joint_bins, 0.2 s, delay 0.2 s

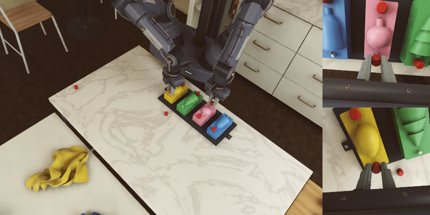R joints -11 58 41 107 -61 60 -66, 349 60 947, 0 0 -100, 43 91 0, 18. L joints -22 19 -39 137 -19 23 -7, 290 265 946, 0 0 -100, -18 -98 0, 17. Torso joints 591. Base. Camera 1134 477 1956, -52 -31 -79, -57 82 5

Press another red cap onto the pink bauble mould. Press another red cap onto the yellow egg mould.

129 128 128 129 128 128 128 1 127 129 129 128 129 127 129 0 128 128 128 128
